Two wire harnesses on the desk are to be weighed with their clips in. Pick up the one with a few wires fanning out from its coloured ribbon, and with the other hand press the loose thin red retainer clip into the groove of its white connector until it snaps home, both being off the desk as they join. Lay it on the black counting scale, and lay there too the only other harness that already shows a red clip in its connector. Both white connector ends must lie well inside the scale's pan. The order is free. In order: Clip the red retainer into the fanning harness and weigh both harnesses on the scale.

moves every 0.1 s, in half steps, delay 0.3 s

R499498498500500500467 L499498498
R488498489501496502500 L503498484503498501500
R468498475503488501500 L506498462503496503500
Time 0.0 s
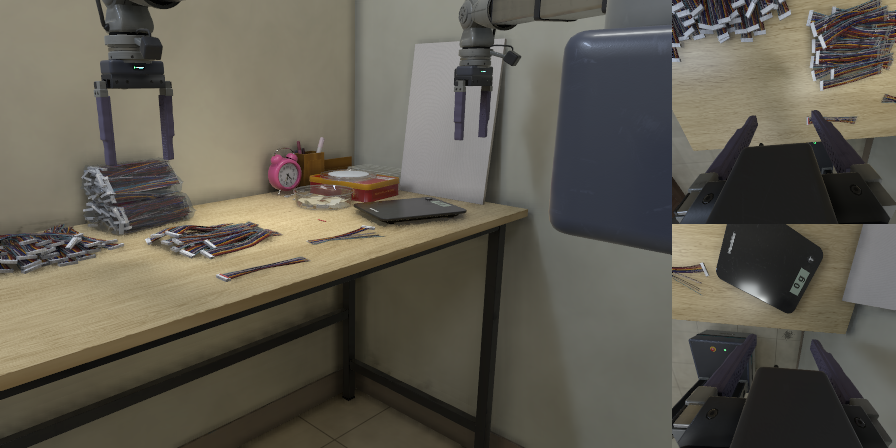C514 R572529551500600500572500569080e578466527 L425529463500600500572500569080e443466444

R444496453503478503500 L513496430506492506500
R424496435506470504500 L517496404509488510500
R410496424504466507500 L519496386513484513500
R405496422504464507500 L521494379513484513500
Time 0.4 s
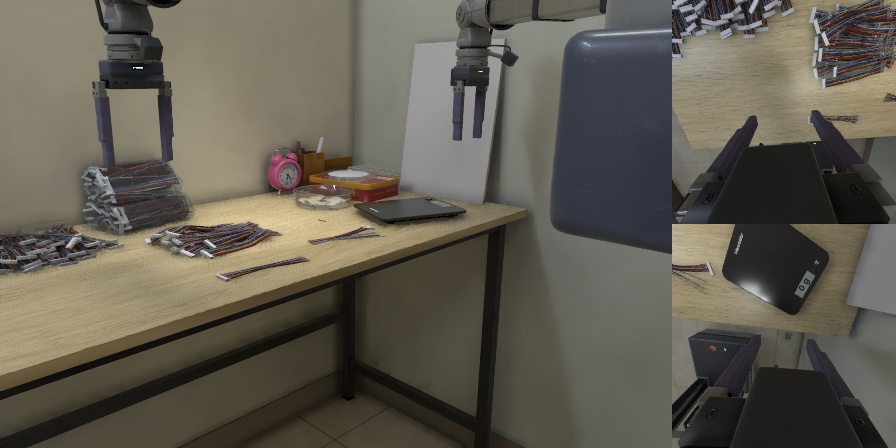C514 R567529547499600501567500574059e574466523 L426529457498600502570500571080e445466438

R403498423504462507500 L522494381511484513500
R405496422504462507500 L521494384509486514500
R405496422503464509500 L518492382509486514500
R405496422503464509500 L518490382509486514500
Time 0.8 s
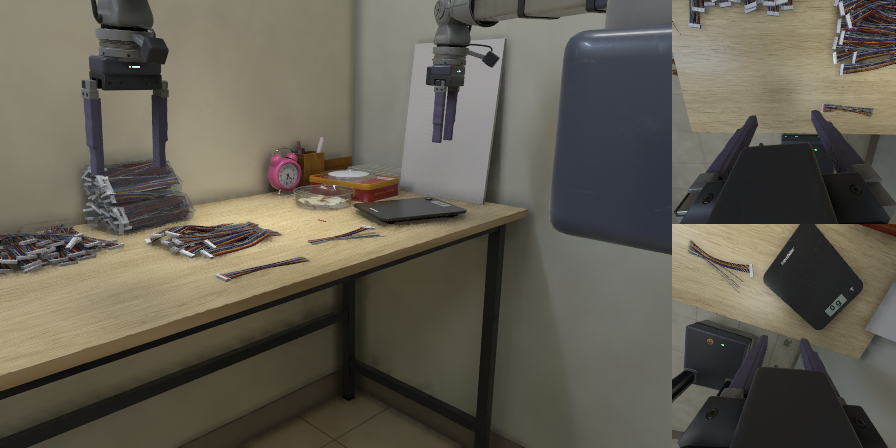C514 R549529533495600503548500587047e563466508 L430528435490599509563500578080e456466413

R405496422501464508500 L520490382509484514500
R404496420501464508500 L521490384509484514500
R405496422501464508500 L519488386509484514500
R405494422501464510500 L517488393506486513500
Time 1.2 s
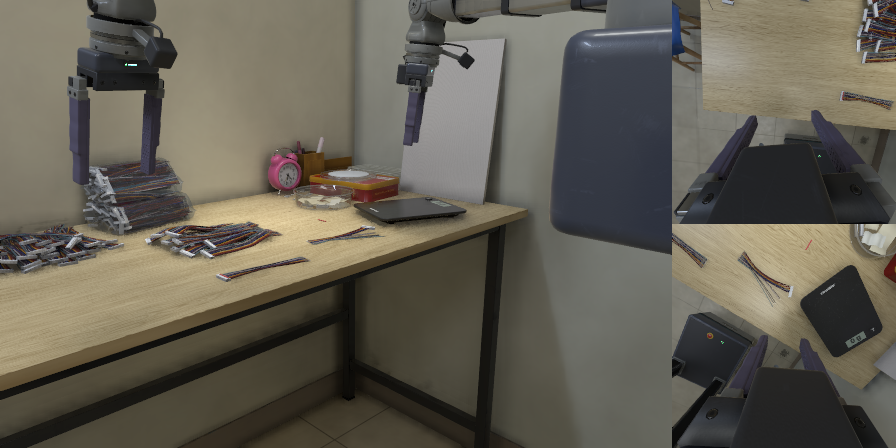C514 R534529520489599504529500596047e554466498 L433527416481597513556500583080e464466396

R402494421501462508500 L515490406506488511500
R404494420501462508500 L513490424503490509500
R404494420499462509500 L510492446503494508500
R407494421499464509500 L505494465502496506500
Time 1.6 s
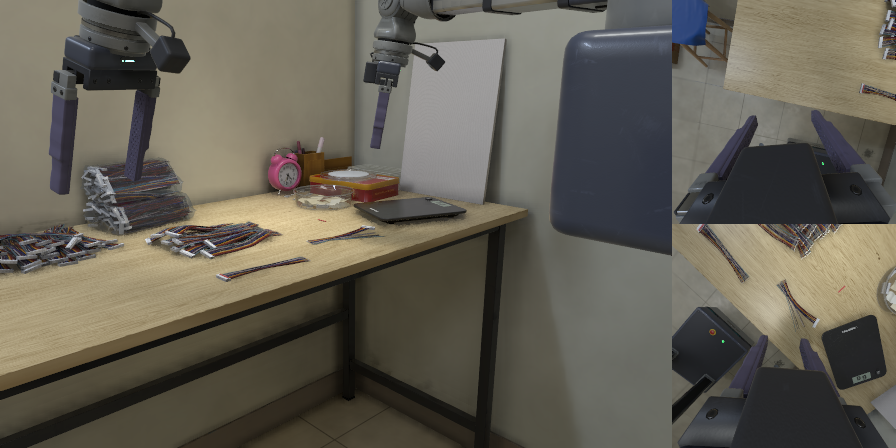C514 R515528506484599501506500600047e542466486 L437525395471594516548500588080e475466375

R407494421497464509500 L503496482
R405494422497464509500
R404494420497464509500
R404494420496464508500
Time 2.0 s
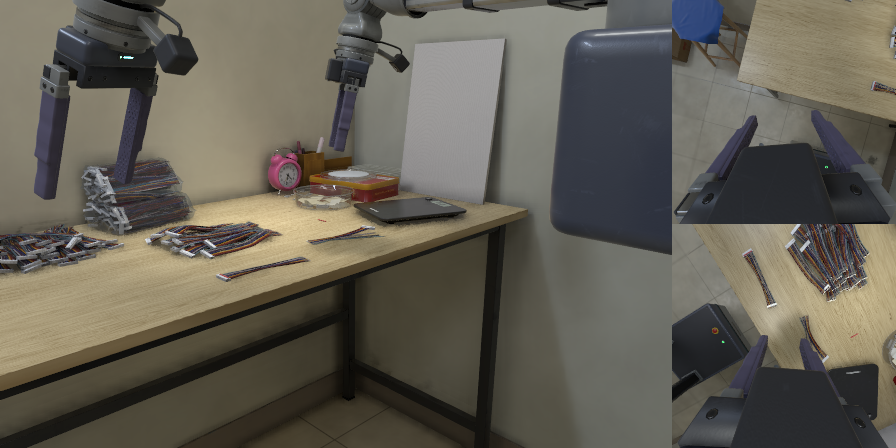C514 R495527489479598496479500598047e527466474 L438524385466593517544500590080e482466364

R405494417496462508500
R406494419496462508500
R409492423496464508500
R415492427494468508500
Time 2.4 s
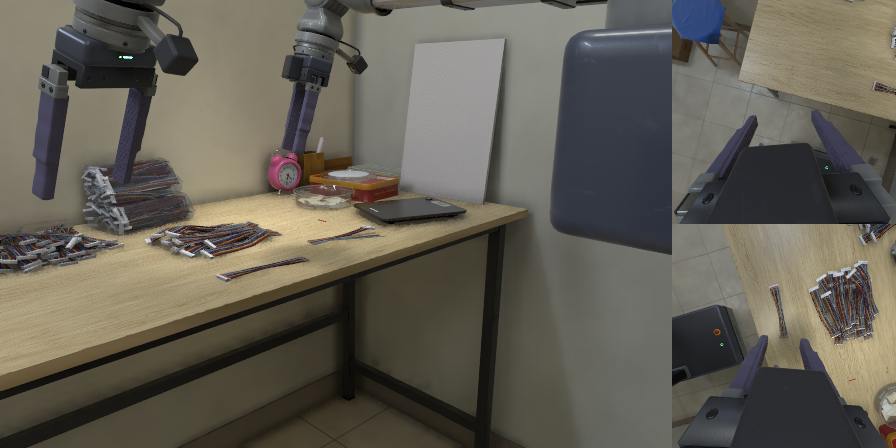C514 R477527473476596488456500590047e512466466 L438524385466593517544500590080e482466364

R428494435496472506500
R443494447496476506500
R458494463497482503500
R474496477497490503500
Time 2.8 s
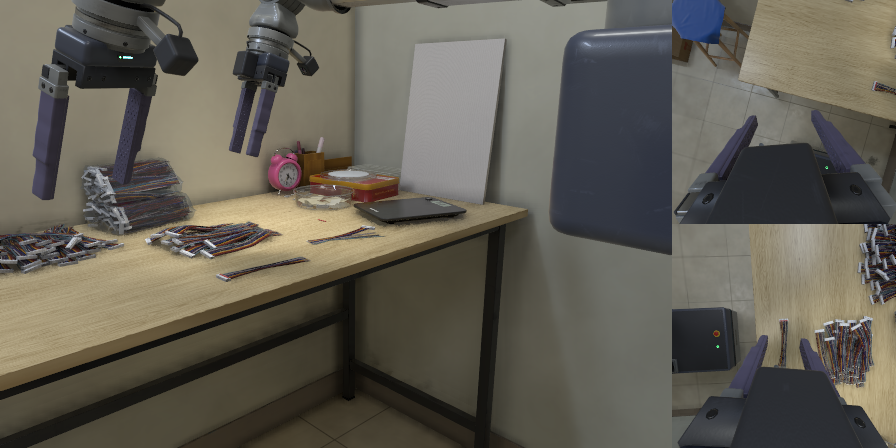C514 R462526461475595481439500579047e501466460 L438524385466593517544500590080e482466364

R487498487499494503500
R496498495
hold
hold
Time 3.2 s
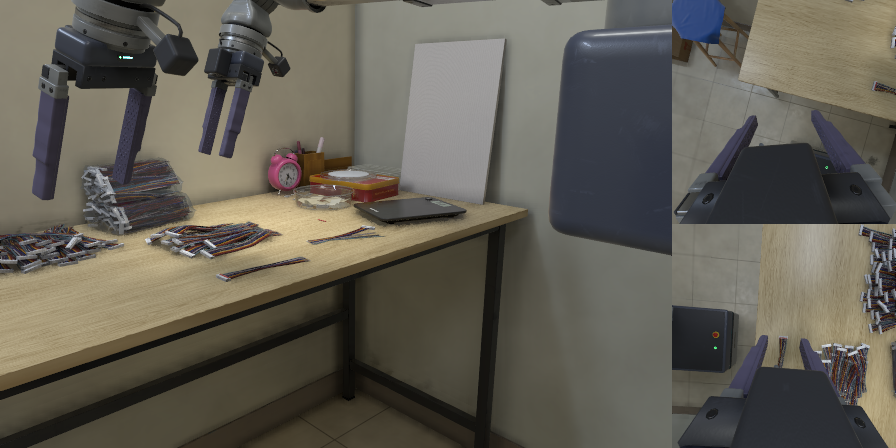C514 R455525454476594477431500572047e492466456 L438524385466593517544500590080e482466364

hold
hold
hold
L502498499
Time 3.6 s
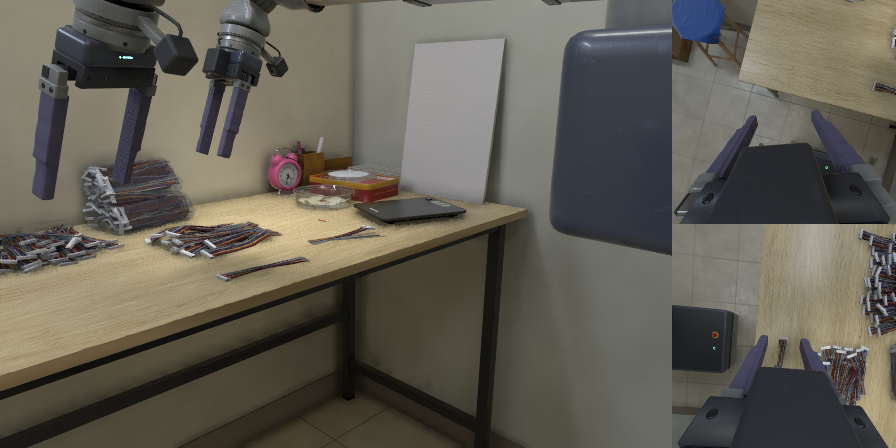C514 R455525454475594477430500572047e492466456 L438524385466593517544500590080e482466364

hold
hold
hold
hold
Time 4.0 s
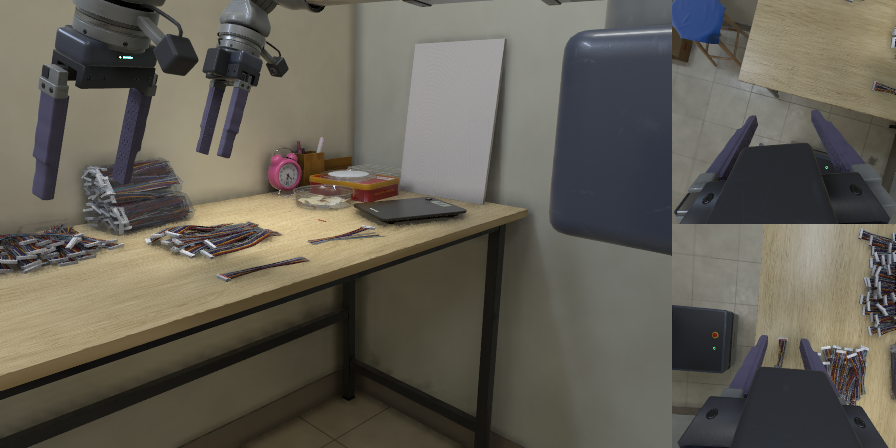C514 R455525454475594477430500572047e492466456 L439524385466593517544500590080e482466364

R501506502e498508501 L502506499e500508500
R500518500e498520501 L503518501e500520500
R500534500e498536501 L501534502e500536500
R502548499e497544499 L501546502e497544503
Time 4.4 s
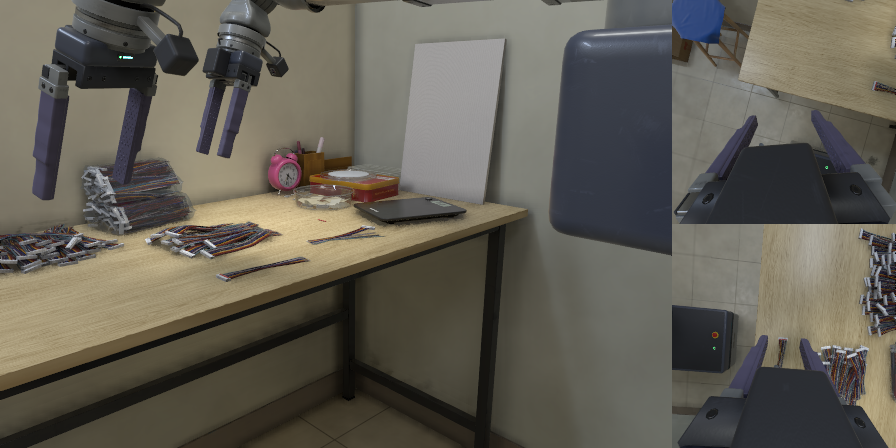C514 R455525454475594477430500572047e492466456 L439525385466593517544500590080e482466364

R503558501e495550497 L500558500e492550503
R502564499e494552496 L502564499e491552505
R500562500e495552497 L500560500e494552502
R500562500e495552497 L500562500e496552501
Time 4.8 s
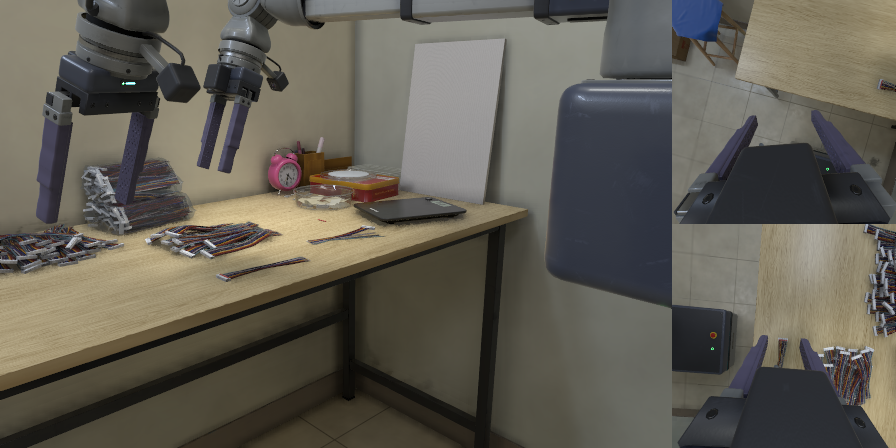C514 R455533454475594477430500572047e492474456 L439533385467593516544500590080e482474364

R500558500e498550501 L500558500e498550501
R502560499e498552501 L502560499e498552501
R502560499e497550499 L502560499e498550501
R503562501e497552499 L502560499e498552501
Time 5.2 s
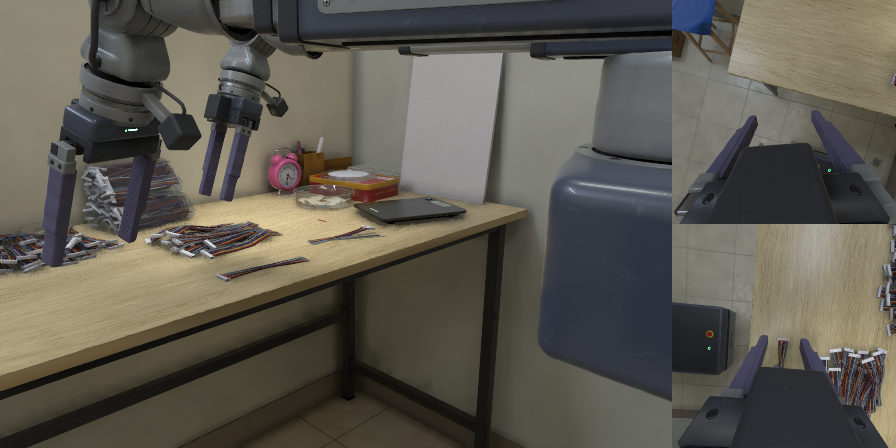C514 R455542454476595478430500572047e491482456 L438542385468593516544500590080e481482364

R500560500e498552501 L500558500e498552501
R500560500e498552501 L500560500e499552503
R500558500e498552501 L501558502e501552502
R503554501e501552502 L503554501e502552499
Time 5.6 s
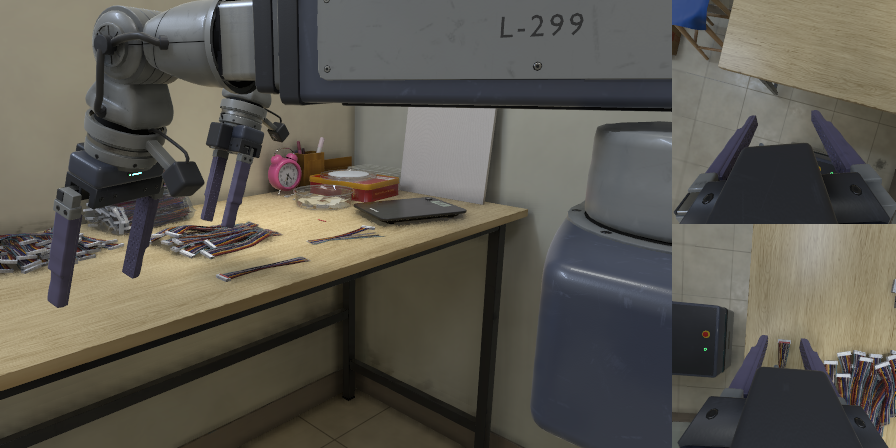C514 R455554454476595478430500572047e492494456 L439553385468593516544500590080e481494364

R503544501e504548505 L503544501e508548497
R503528501e503532503 L502528499e506532498
R500512500
hold
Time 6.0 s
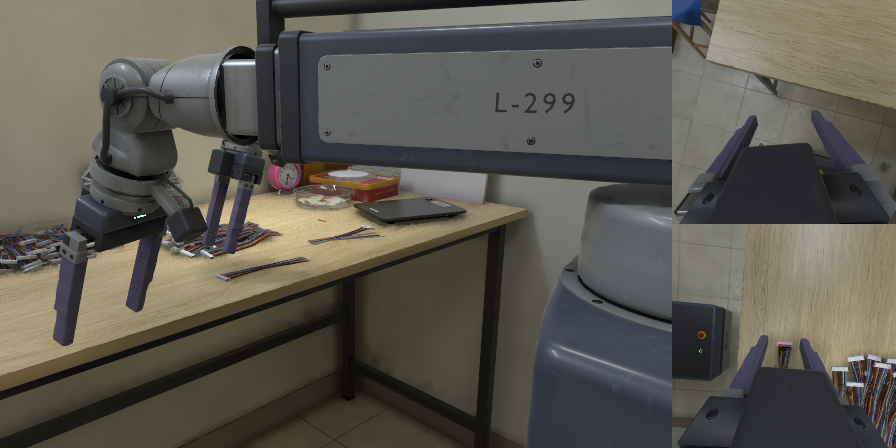C514 R455562454476594477430500572047e492502456 L439561385467593516544500590080e482502364

hold
hold
hold
R502506499e500508500 L500506500e500508500
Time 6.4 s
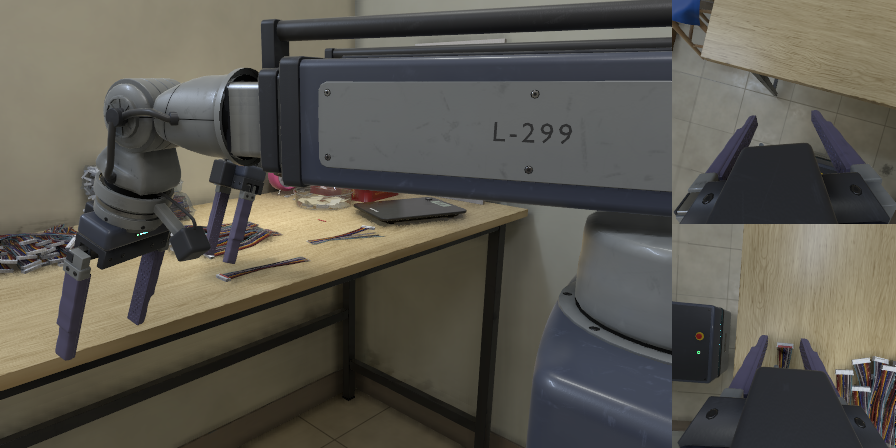C514 R455565454475594477430500572047e492506456 L439564385466593517544500590080e482506364

R502520499e500522500 L500520500e500522500
R501536502e498536501 L500536500e500536500
R501538502e498540501 L500538500e500540500
R501528502e498530501 L500528500e500530500
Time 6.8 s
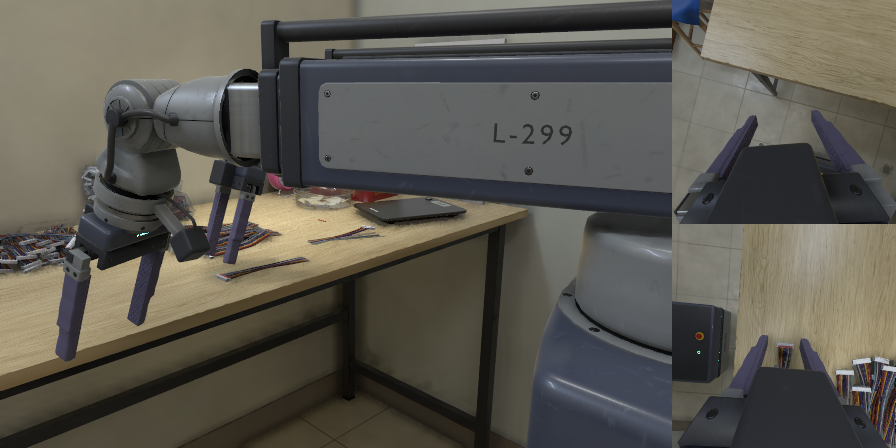C514 R455565454475594476430500572047e492506456 L439565385466593517544500590080e482506364

hold
hold
hold
hold
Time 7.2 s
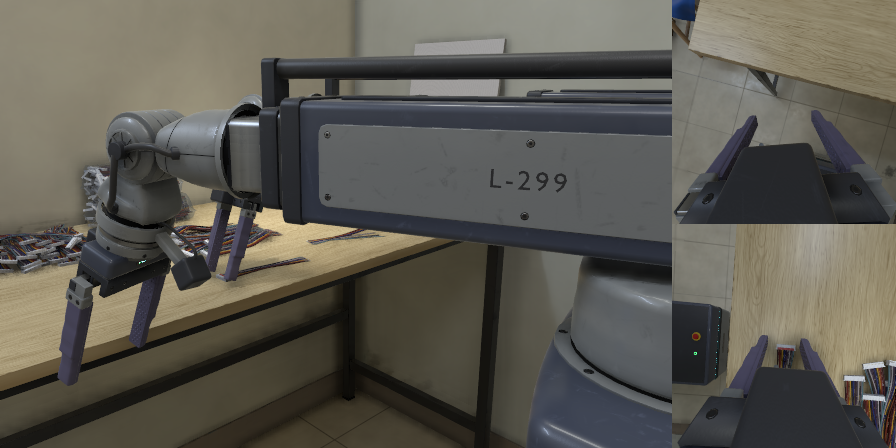C514 R455572454475594476430500572047e492513456 L438571385466593517544500590080e482513364

hold
hold
hold
hold
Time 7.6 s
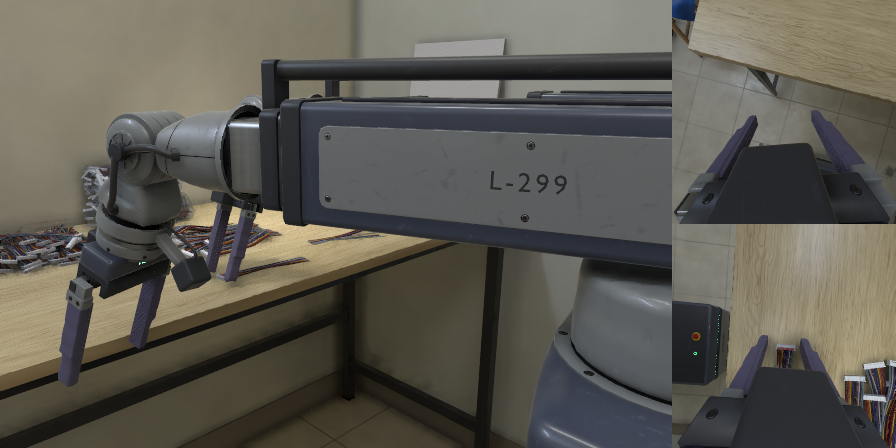C514 R455572454475594476430500572047e492513456 L438571385466593517544500590080e482513364

hold
hold
R500500500501502497500
R499502503503502495500
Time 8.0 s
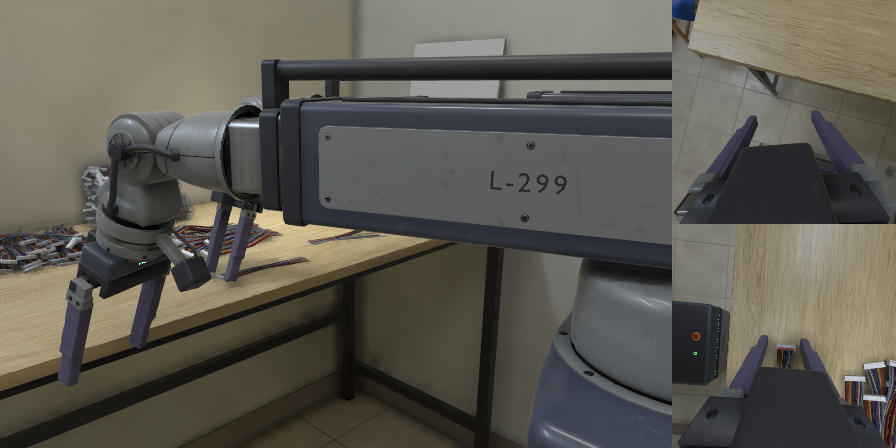C514 R455572454475594476430500572047e492513456 L438571385466593517544500590080e482513364

R499504504506502494500
R497504505508504493500
R499504504506504494500
R499502503504502494500
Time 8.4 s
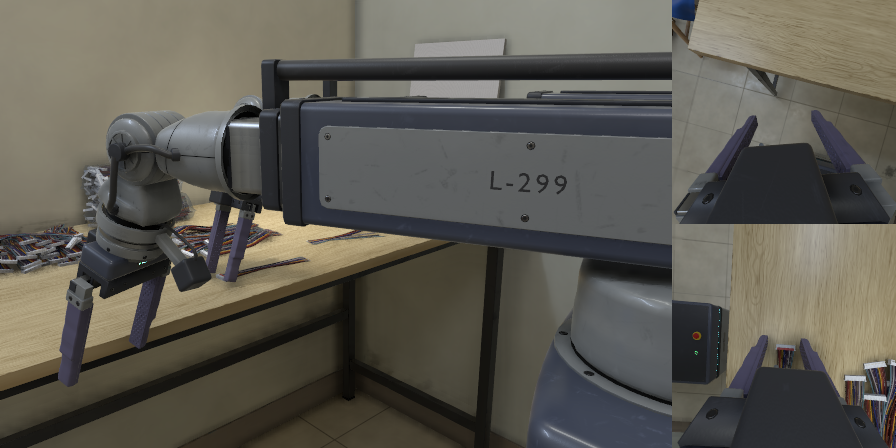C514 R454572454477595478431500573047e491513456 L438571385466593517544500590080e482513364

hold
hold
hold
R501498502500500500460
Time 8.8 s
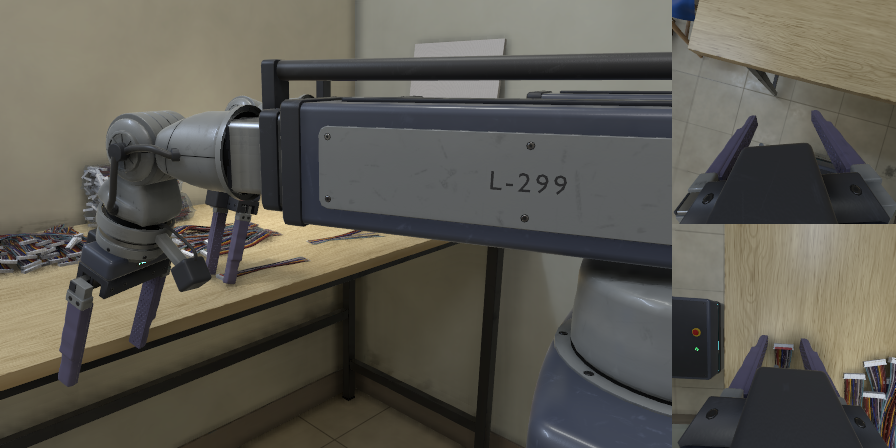C514 R454573455480596482432500574047e489513455 L438571385466593517544500590080e482513364

R501498502500500500460
R500498500500500500460
hold
R500498500500500500460
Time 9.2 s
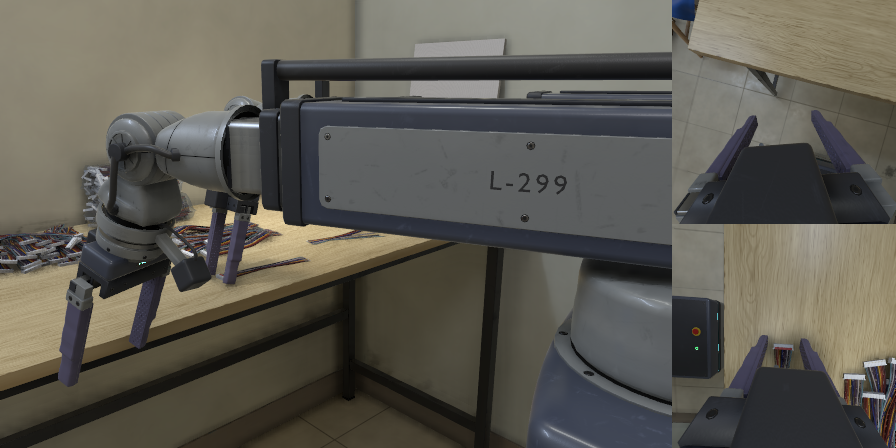C514 R454573455481596482432500574047e489513455 L438571385466593517544500590080e482513364

R501498502500500500466
hold
R502498499
hold
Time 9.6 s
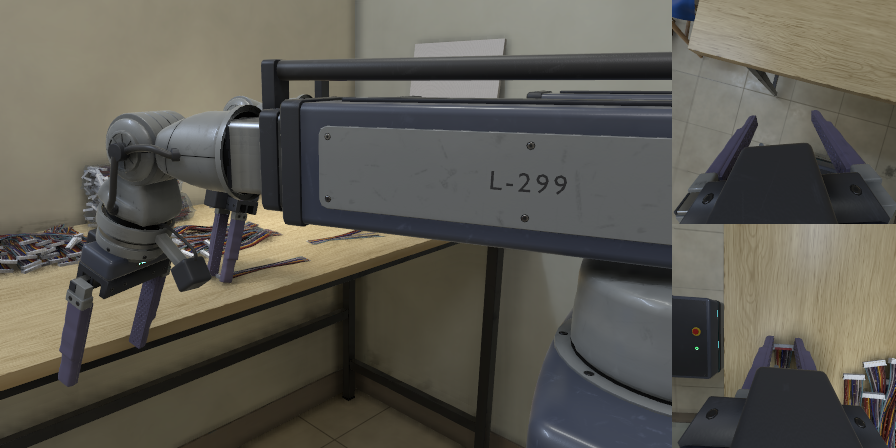C514 R454573455481596482432500574030e488513454 L438571385466593517544500590080e482513364

hold
hold
hold
hold
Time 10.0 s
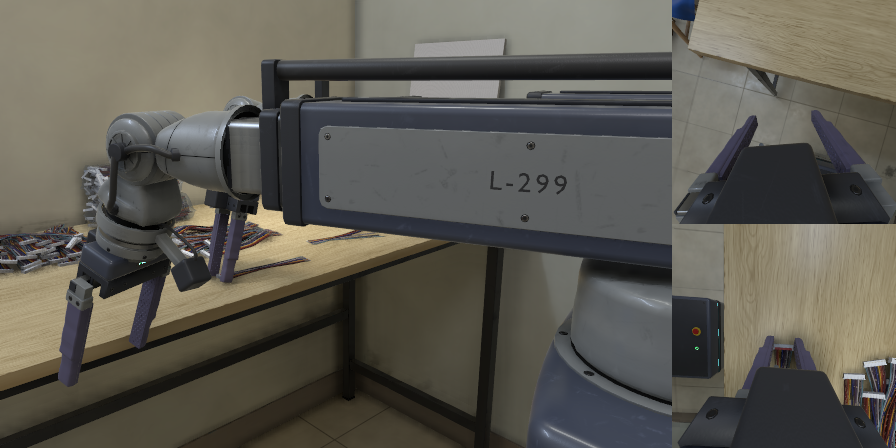C514 R454573455481596482432500574029e489513455 L438571385466593517544500590080e482513364

hold
hold
hold
hold
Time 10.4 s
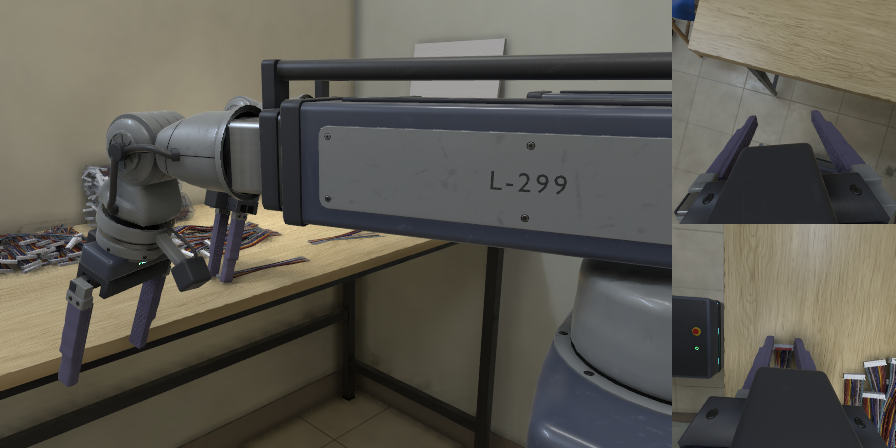C514 R454573455481596482432500574029e489513454 L438571385466593517544500590080e482513364

R500494500 L503494501
R500480500e502482499 L503480501e500482500
R502462499e502464499 L502462499e502464499
R502446499e503452501 L500446500e504452499
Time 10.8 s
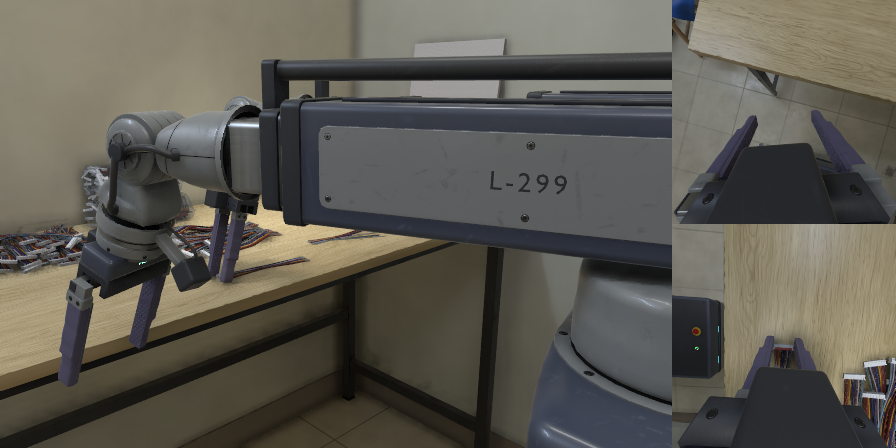C514 R454573455481596482432500574029e489513454 L438571385466593517544500590080e482513364

R503438501e505448503 L500438500e506448498
R501438502e503448503 L500438500e506448498
R501444502e500450500 L502444499e502450499
R500458500e497458497 L502458499e496458501
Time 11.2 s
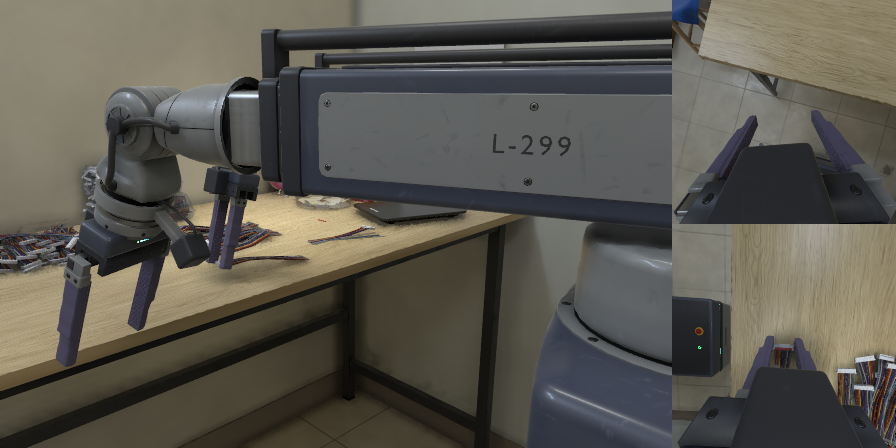C514 R454565455480596482432500574029e489505455 L438563385466592517544500590080e482505364

hold
hold
hold
R514498518500508500500 L512496523501506502467
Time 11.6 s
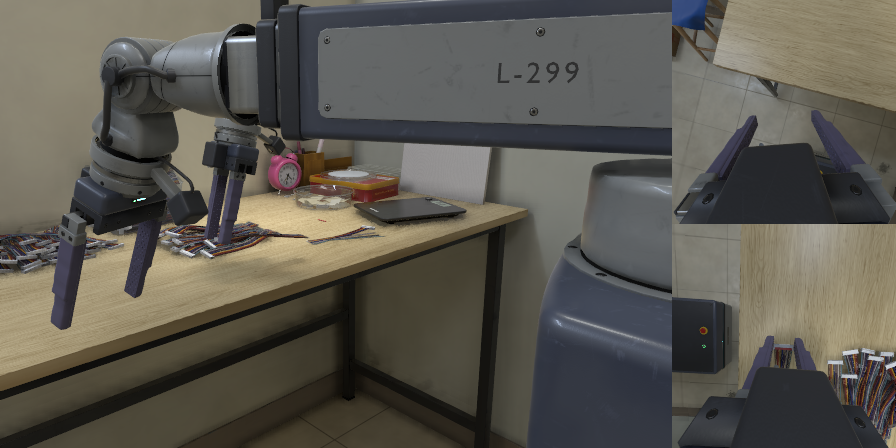C514 R454557455481596482432500574029e489497454 L439555385466593517544500590080e482497364

R530498541500514500500 L525494549501514504500
R550498570500524500500 L540492582504524505500
R562498587500528500500 L550492601504532507500
R572498596500532500500 L557490614506536506500
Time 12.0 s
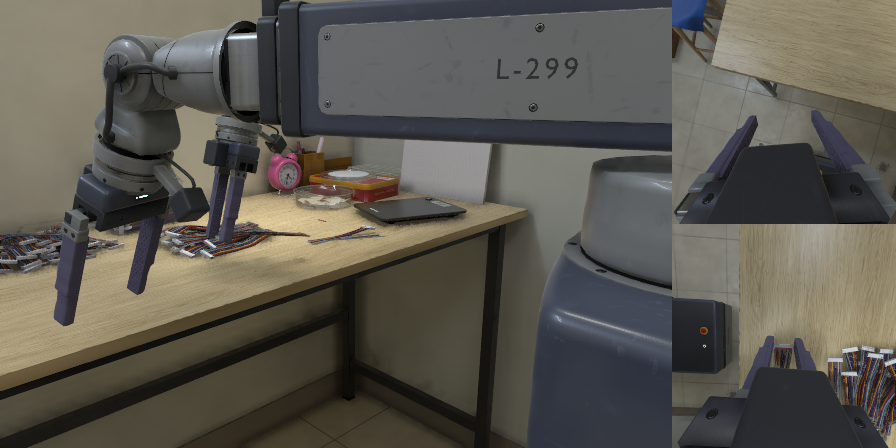C514 R456558458480596483435500576029e491497457 L440555389466592518548500588075e484497366

R572498596500532500500 L557488616506536506500
R571498594502532499500 L557488614506536506500
R570498597502532499500 L557488614506536506500
R570498597502532499500 L558488613508536506500
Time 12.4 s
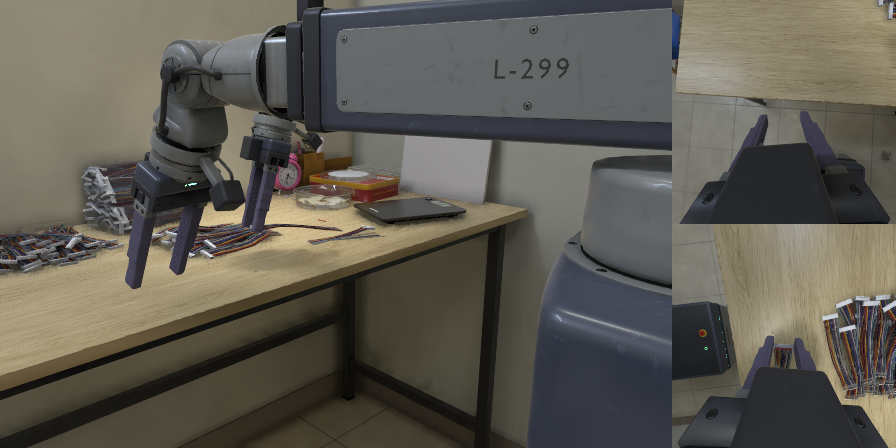C514 R467558473477596486449500586029e500497466 L449554406467591527563500578047e489497373

R570498597500532500500 L557488614508534506500
R570498597500532500500 L558488613510536505500
R570498597500532500500 L558488613509536503500
R569498595502532499500 L558488612509536503500
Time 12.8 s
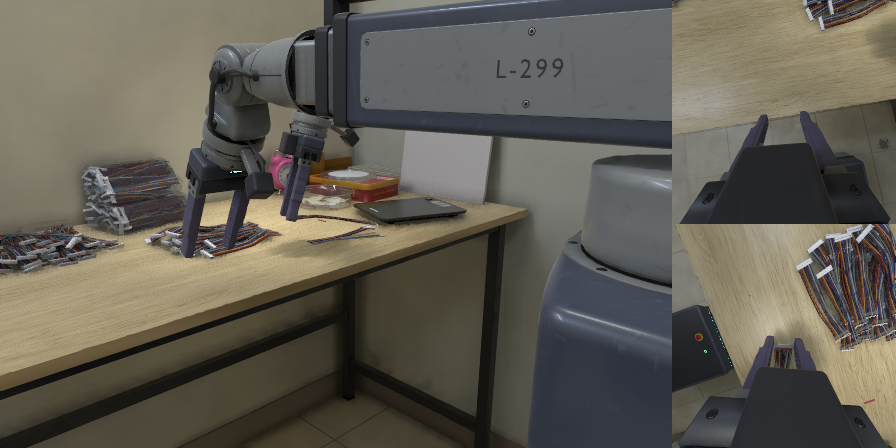C514 R480558491475596492468500595029e513497478 L459552428470588538579501561047e495497385

R572498596502534499500 L559486615509536503500
R572498596502534499500 L561486615509536503500
R572498596500532500500 L560486611509534503500
R569498595500532500500 L560486611509534501500
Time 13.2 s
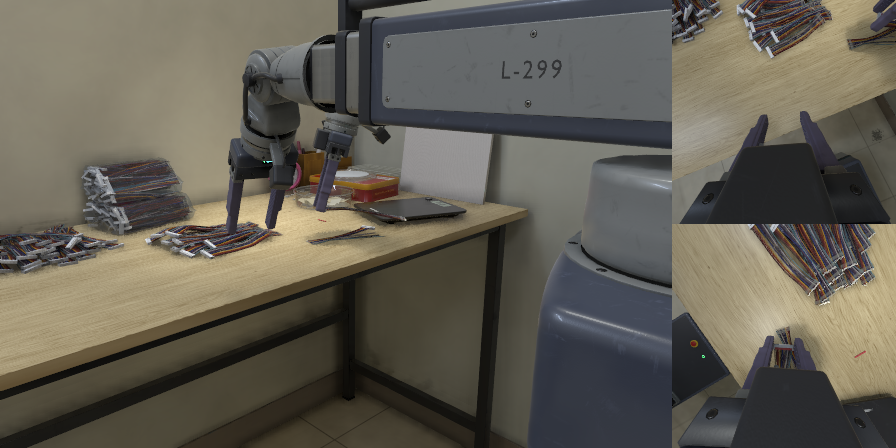C514 R493558509473596497489500599029e525497491 L470550449478585548591500541047e499497398

R570498597500532500500 L560486611511536501500
R569498595501532497500 L560486613511536501500
R572498596501532497500 L560484611511536501500
R572498596500532500500 L562484612510536499500
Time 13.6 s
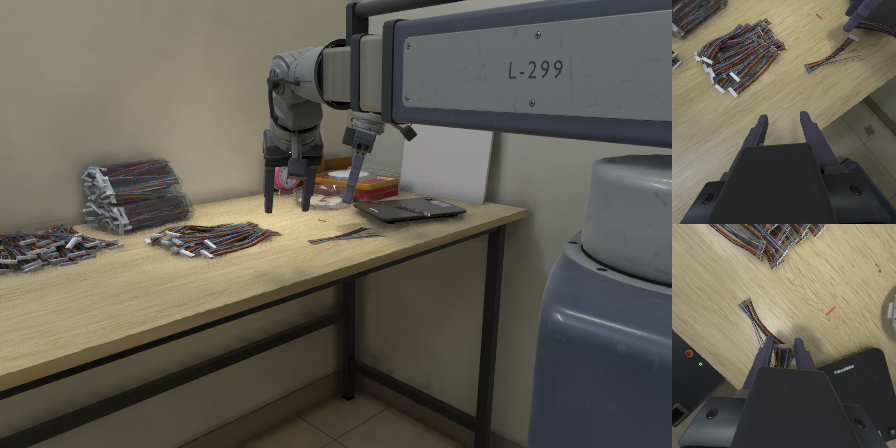C514 R506558528473596503510500599029e536497504 L481548471488582557598500520047e502497412

R574496598500534500500 L562484610510536499500
R572496596500532500500 L562484610510536499500
R571498593502532499500 L561484608510536499500
R565498588502530499500 L560484606509534497500
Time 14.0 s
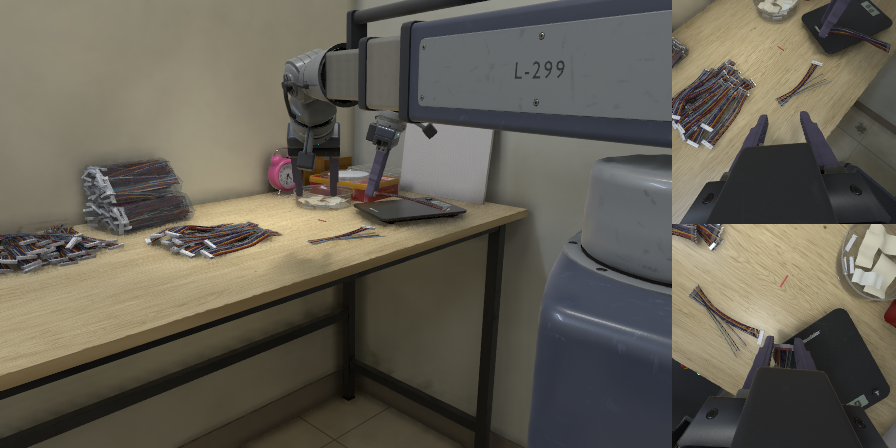C514 R520558546474596508531500595029e546497517 L493546492502578563600500497047e503497428

R563498582502528499500 L563484608509534497500
R553496571500524500500 L558484601509534497500
R542496556500520500500 L554484594508532497500
R526496536500514500500 L542486577508526497500
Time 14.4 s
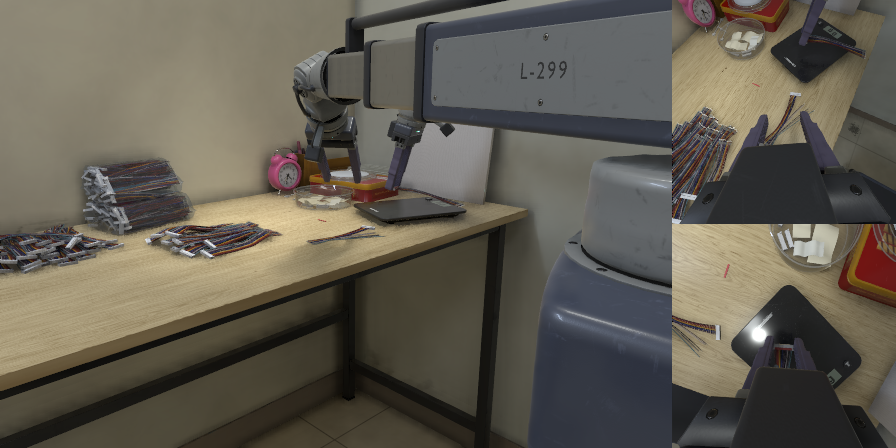C514 R534558566477596514552500586029e558497534 L506543515519574565596500472047e503497452

R517496520 L535488562506520498500
R509496508 L523490539503514497500
L516492522501508497500
L505494509502504499500
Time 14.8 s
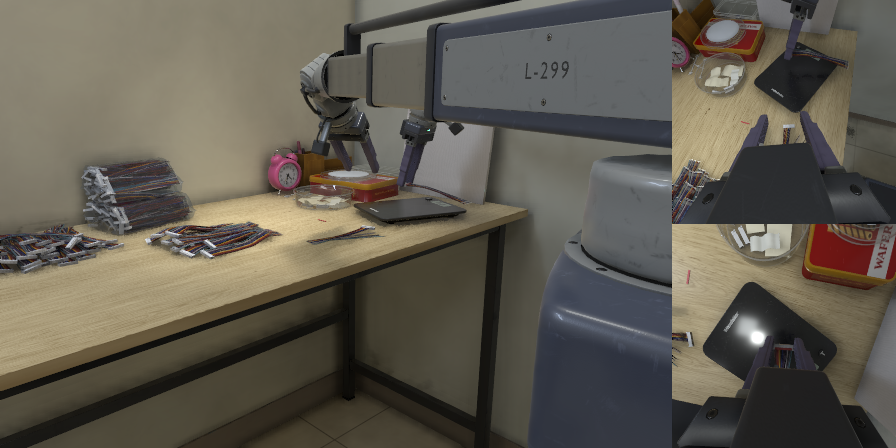C514 R540558574478596516560500580029e562497540 L514542531532570563589501455047e503497468

R499496498
hold
L499496498
hold
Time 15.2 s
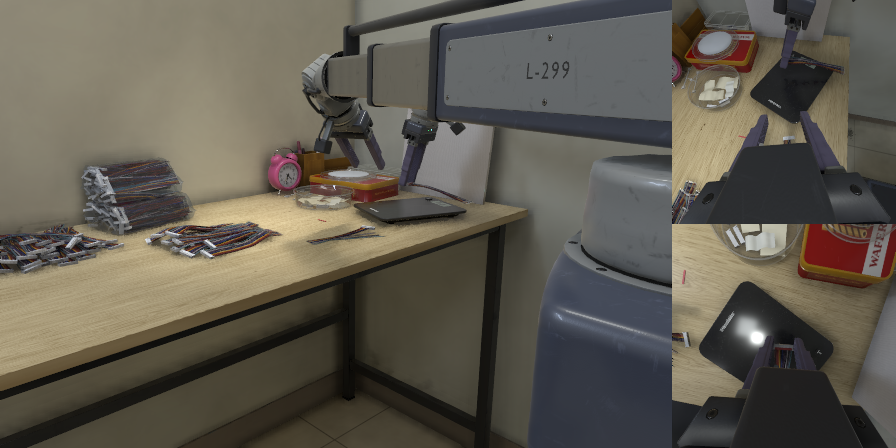C514 R541558575478596516560500580029e562497541 L516541535535570563587500451047e503497472

hold
hold
L499496496
hold
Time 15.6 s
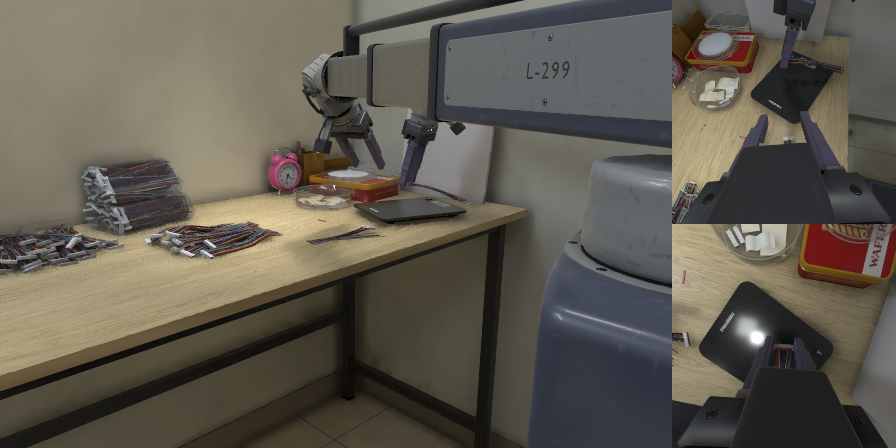C514 R541558575478596516560500580029e562497541 L516541535535569563587500451047e503497472

hold
hold
R499498498 L499498498
R499506498e498510501 L499508498e500510500
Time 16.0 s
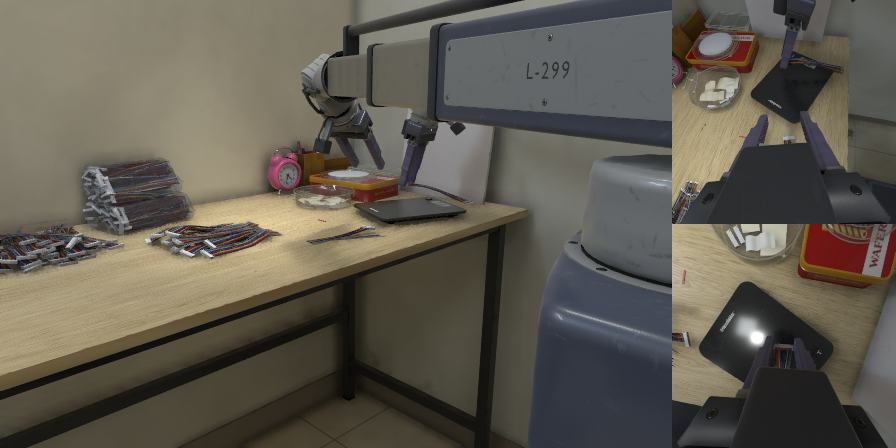C514 R541558575478596516560500580029e562497541 L516541534535569563587500451047e503497471

R499524498e498526501 L499524498e500526500
R499540498e498542501 L499542498e500542500
R499550498e498550501 L499550498e500550500
R499544498e500548500 L499544498e500548500
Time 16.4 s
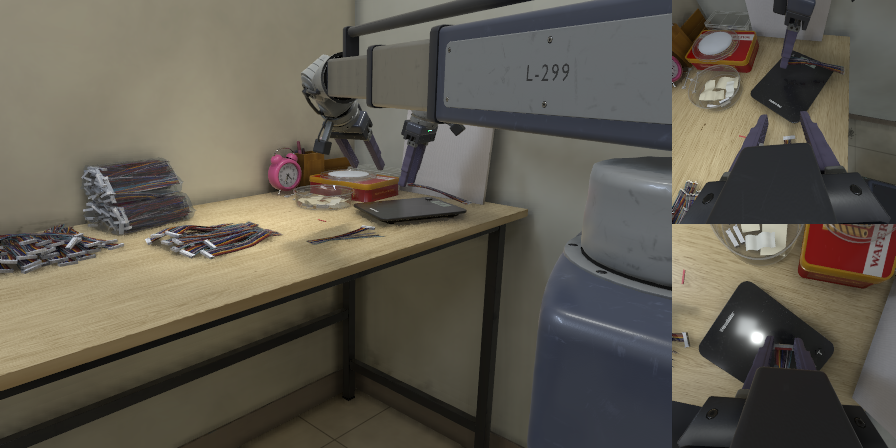C514 R541559575478596516560500580029e562498541 L516542534535570563587500451047e503498471

R501530497e500534500 L501530497e500534500
hold
hold
hold
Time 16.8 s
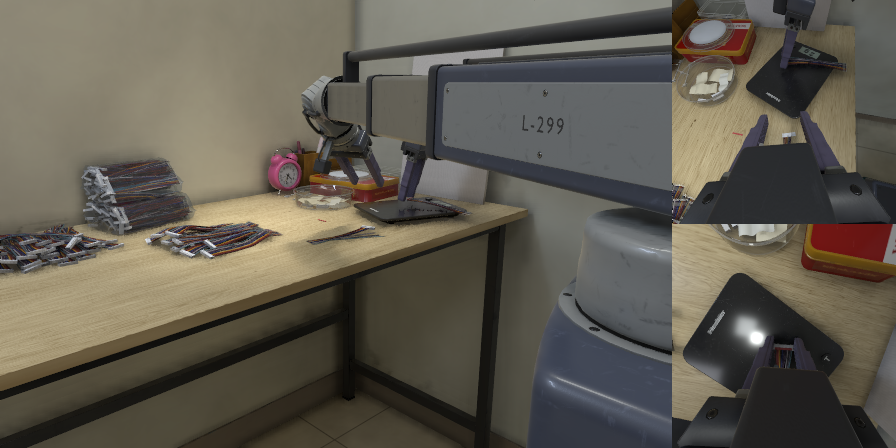C514 R541568575478596516560500580029e562508541 L516551534535569563587500451047e503508471

L499496498
hold
R500496500500502500512
hold
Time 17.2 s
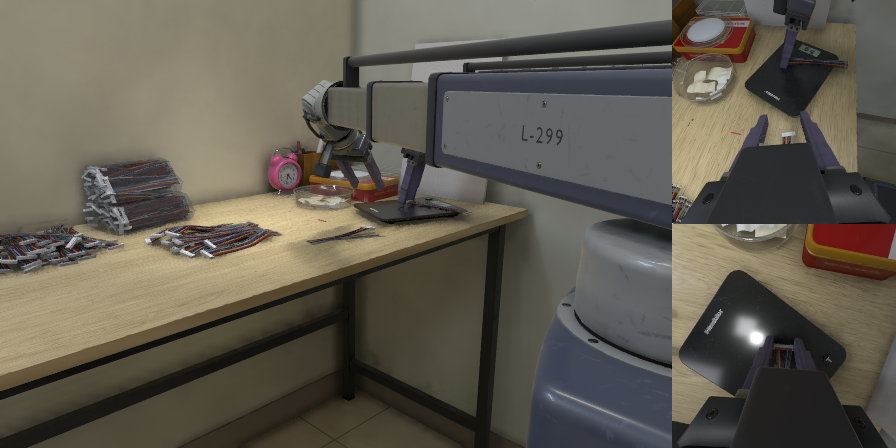C514 R541569575478596516560500580029e562508541 L516552534535569563587500451047e503508471

hold
R499496498
hold
hold
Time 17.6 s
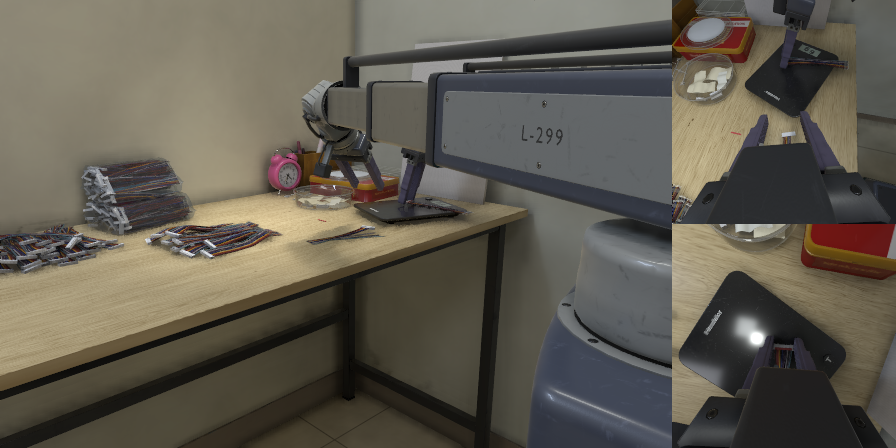C514 R541569575478596516561500580030e562508541 L516552534535569563587500451047e503508471

hold
hold
R499492498506500506500
R499484498511500513500
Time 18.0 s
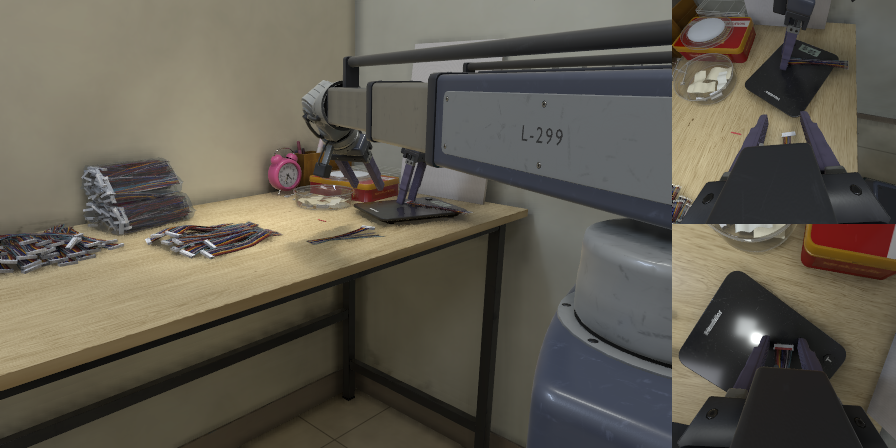C514 R541569575478596516561500580041e562508541 L516552534535569563587500451047e503508471

R501474496518500523500
R503466489521500527500
R515468457520508523500
R527474422514516516500
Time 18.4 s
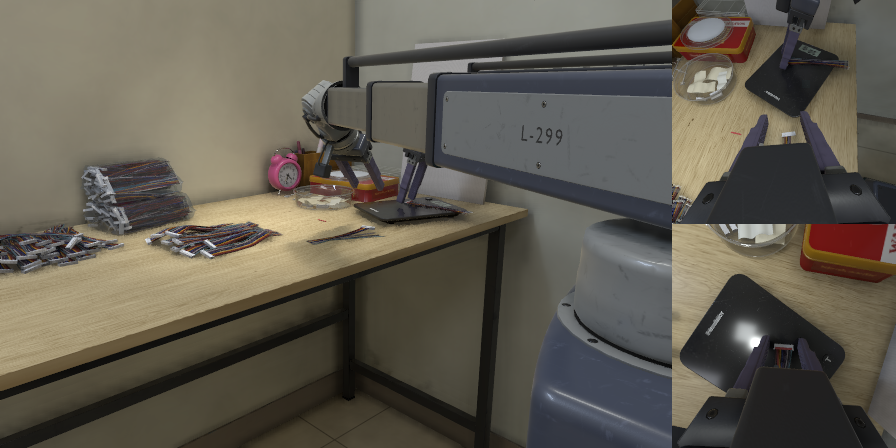C514 R541567575473594520561500580041e564508539 L516552534535569563587500451047e503508471

R533482394508522510500
R534488386504524505500
R534494386503524501500
R536498385500524500500
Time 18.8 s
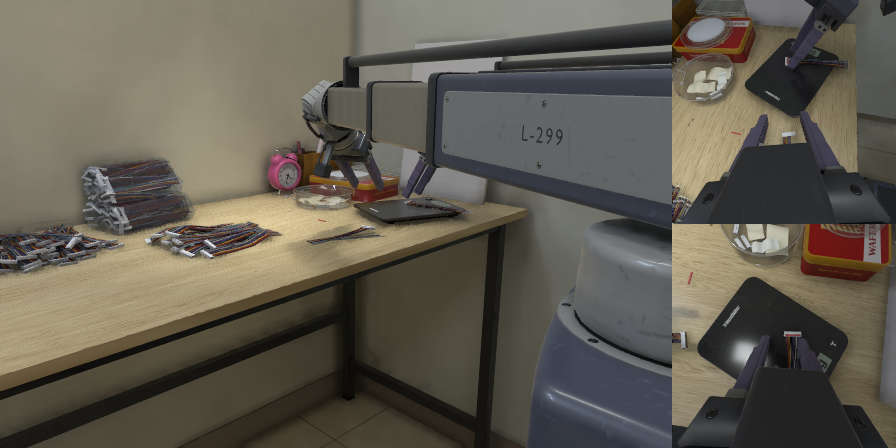C514 R545562563462586534567500574041e575508518 L516552534535569563587500451047e503508471

R536500385497524499500
R536502385497524497500
R535504383494524496500
R537506382492524494500
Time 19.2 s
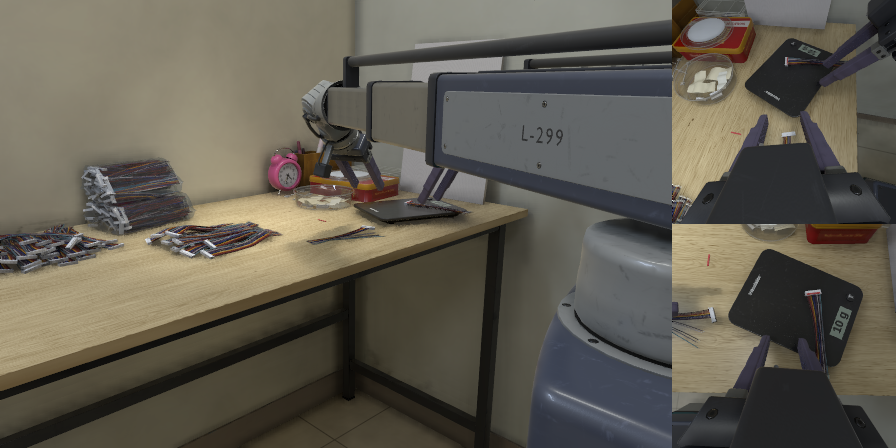C514 R551562544467586539577500564041e579508499 L516552534535569563587500451047e503508471

R535510389489522493500
R532512399487520492500
R528512413487518492500
R521510430487514494500
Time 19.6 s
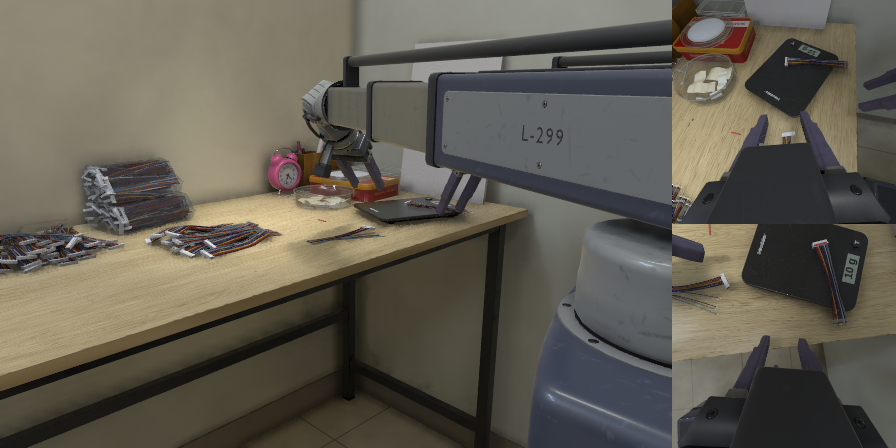C514 R558563523475588541586500552041e582508476 L516552534535569563587500451047e503508471

R514506453491508497500
R510504472493506498500
R504500486
hold
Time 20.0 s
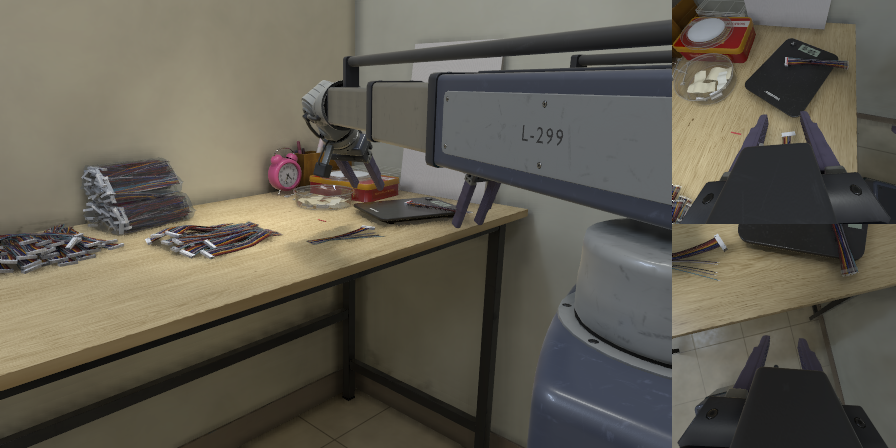C514 R563566507484592536591500542041e583508461 L516552534535569563587500451047e503508471

hold
hold
R499502498 L499502498
R499514498e498516501 L499514498e500516500
